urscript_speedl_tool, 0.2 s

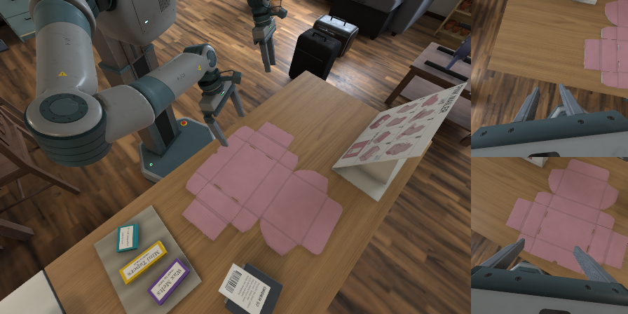R 3 589 487, 34 93 -10, -41 6 -91, 128. L 162 588 834, 29 94 -19, -43 -5 -90, 50. Base. Camera 740, 2 85 53, 100 -2 0

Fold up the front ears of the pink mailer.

speedl(in_tool([-0.006, 0.001, 0.001, -0.02, -0.02, 0.03]), a=5) # right
rq_move(0) # right
speedl(in_tool([0.000, 0.000, 0.000, 0.00, 0.00, 0.00]), a=5) # left
rq_move(155) # left
set_base([0.000, 0.000, 0.00])
